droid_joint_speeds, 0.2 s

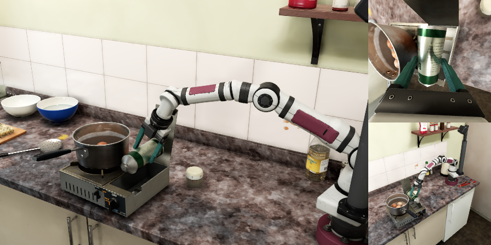R joints -26 59 45 -25 58 -86, 606 261 166, 45 8 -89, -87 -17 -46, 63. Camera -309 1016 774, 64 -66 -39, -71 -70 2

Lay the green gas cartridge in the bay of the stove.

[0.02, 0.05, -0.07, 0.06, 0.00, -0.10, 0.33]
